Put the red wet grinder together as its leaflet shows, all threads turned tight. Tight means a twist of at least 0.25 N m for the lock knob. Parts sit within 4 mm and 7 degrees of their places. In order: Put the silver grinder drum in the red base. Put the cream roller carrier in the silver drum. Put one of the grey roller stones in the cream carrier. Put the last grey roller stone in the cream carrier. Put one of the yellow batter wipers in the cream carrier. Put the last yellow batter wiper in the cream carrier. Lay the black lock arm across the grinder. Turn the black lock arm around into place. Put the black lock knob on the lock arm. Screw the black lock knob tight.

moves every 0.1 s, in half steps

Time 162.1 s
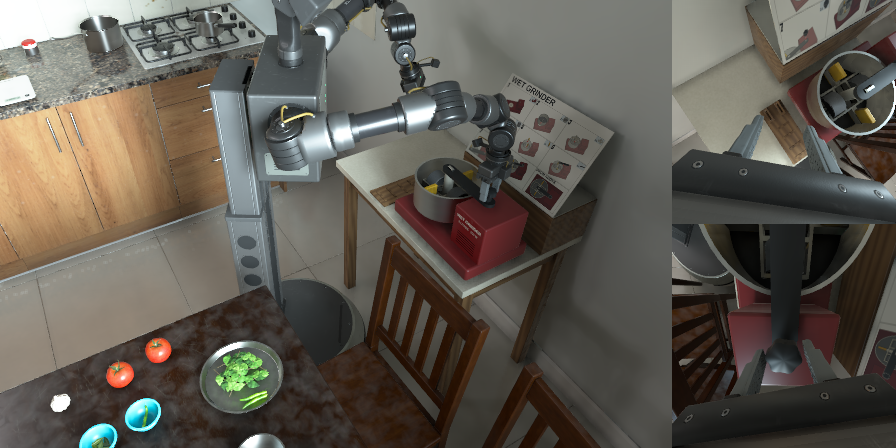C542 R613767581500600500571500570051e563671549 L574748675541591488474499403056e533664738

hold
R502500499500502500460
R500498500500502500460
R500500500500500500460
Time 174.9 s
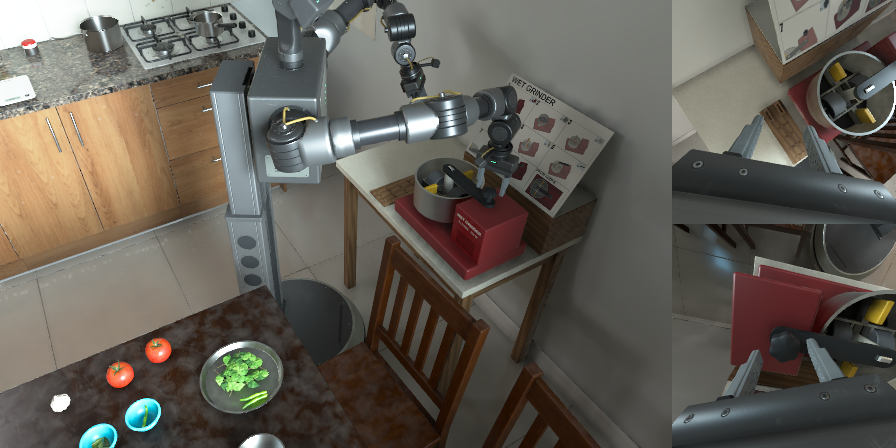C542 R613761581500600500418500558062e564675546 L574748674541591488474499403056e533664738

R487432483501500487500
R482434475503500480500
R475438467504500475500
R471442462505500468500
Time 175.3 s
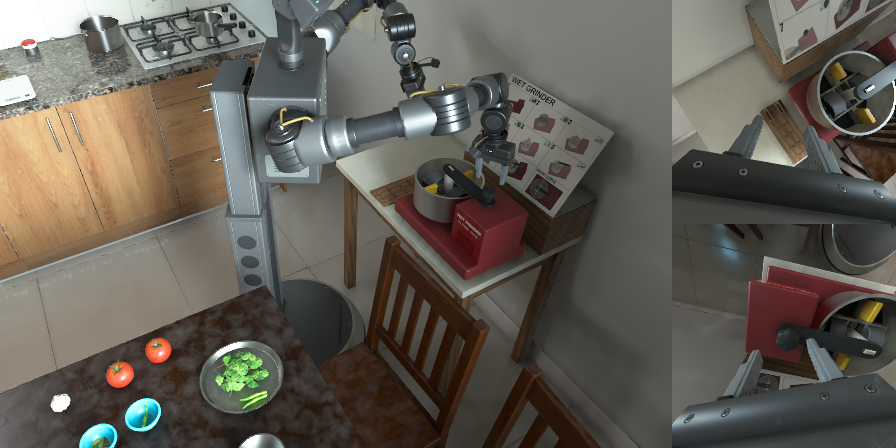C542 R610747577513599502419510558062e561664531 L574748675541591488474499404056e533664738

R469446462507500468500
R471452468506500470500e471462415
R476462475504500477500
R483474483503500484500
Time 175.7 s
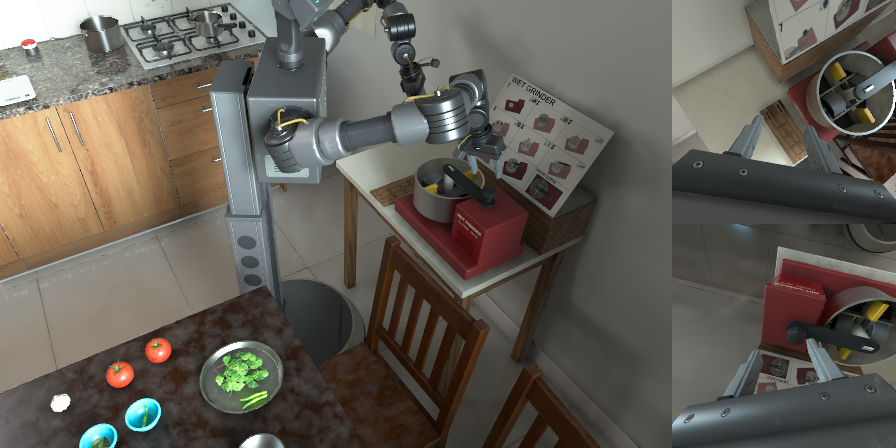C542 R605738570533594505423524559062e556657514 L574748674541591488474500404056e533664738

R492486490501498491500
R498494494
hold
R500500500500500500500
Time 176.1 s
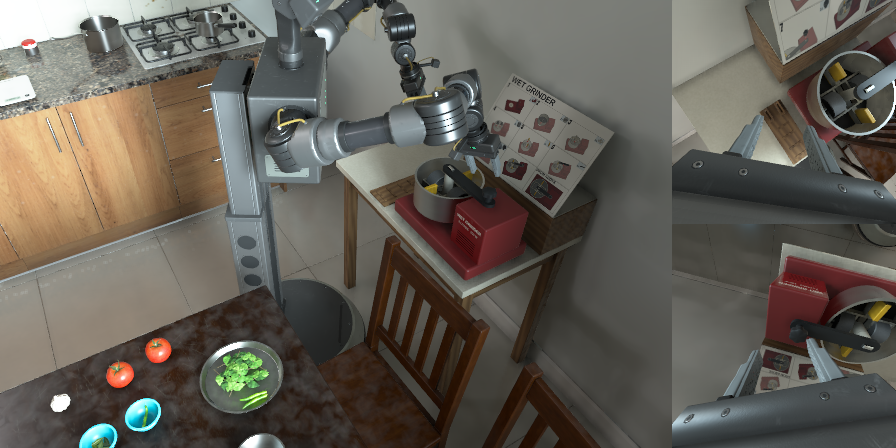C542 R604736569537593506423527558062e555656511 L574748674541591488474499403056e533664738

hold
R498500501
hold
hold
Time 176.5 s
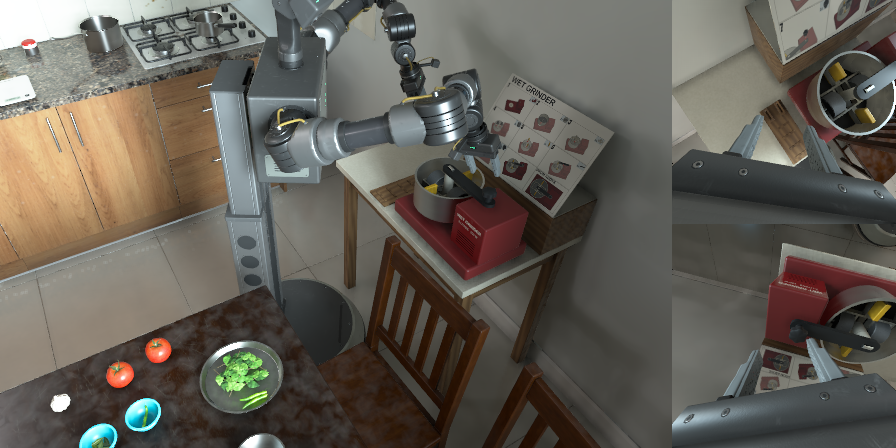C542 R603736569537593506423527558062e555656511 L574748674541591488474500403056e533664738

hold
hold
hold
hold
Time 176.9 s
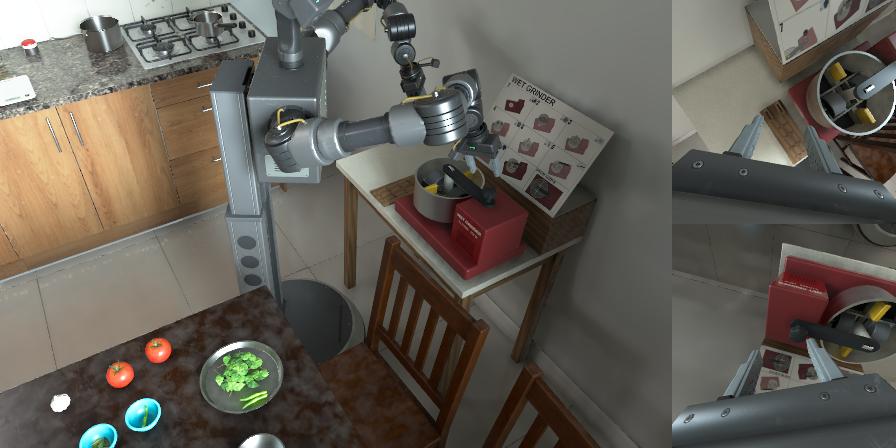C542 R603736569537593506423527558062e555656511 L574748674541591488474500404056e533664738

done
